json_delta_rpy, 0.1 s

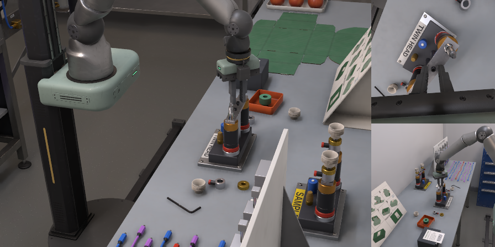R 565 -127 173, 0 0 -100, 78 63 0, 18. Base. Camera 940 -1644 999, -29 82 -50, 95 31 -4

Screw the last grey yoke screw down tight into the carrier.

{"arm": {"position": {"x": 0.0, "y": -0.1, "z": -1.1}, "rotation": {"roll": 0.0, "pitch": 0.0, "yaw": 2.2}}}
